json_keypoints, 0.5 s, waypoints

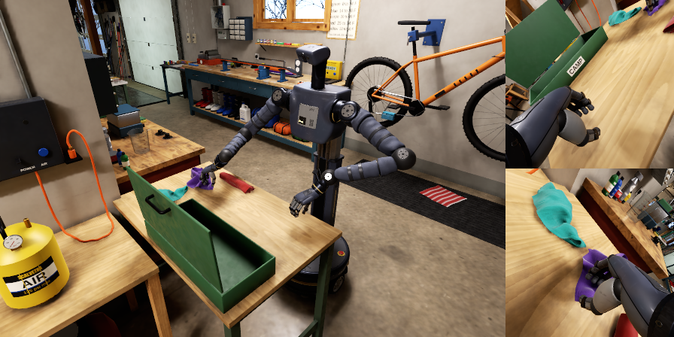R 546 -355 36, 2 -5 -100, 42 -90 5, 33, tips 15 23 124, 21 71 125, 4 71 125, -13 72 121, -27 74 109. L 422 213 67, 11 -10 -99, -88 46 -14, 36, tips 14 -21 125, 21 -72 125, 4 -72 125, -13 -73 121, -27 -75 109. Base. Camera 1371 953 926, -59 -66 -46, -74 68 -2
{"right": {"points": [544.1, -349.4, 155.6, 534.9, -331.1, 34.3, 557.6, -379.4, 37.1], "thumb": [14.9, 22.8, 124.1], "index": [20.8, 70.9, 125.2], "middle": [4.0, 71.5, 125.0], "ring": [-12.6, 72.1, 121.4], "little": [-27.3, 73.8, 109.3]}, "left": {"points": [409.3, 225.2, 185.8, 397.6, 226.2, 63.1, 446.7, 200.3, 71.1], "thumb": [14.4, -21.4, 124.6], "index": [21.3, -72.5, 125.5], "middle": [3.8, -72.5, 125.3], "ring": [-12.7, -73.0, 121.3], "little": [-27.4, -75.3, 109.4]}, "base": [0.0, 0.0, 0.000]}

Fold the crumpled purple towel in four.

{"right": {"points": [544.1, -349.2, 136.1, 535.1, -330.9, 14.8, 557.9, -379.3, 17.6], "thumb": [15.1, 22.8, 123.9], "index": [20.8, 71.0, 124.9], "middle": [4.0, 71.4, 125.0], "ring": [-12.6, 72.8, 121.4], "little": [-27.4, 73.3, 109.3]}, "left": {"points": [409.3, 225.2, 185.8, 397.8, 226.1, 63.1, 446.6, 200.5, 71.0], "thumb": [14.6, -22.0, 124.6], "index": [21.3, -72.6, 125.5], "middle": [3.8, -72.6, 125.3], "ring": [-12.7, -72.2, 121.2], "little": [-27.4, -75.5, 109.4]}}
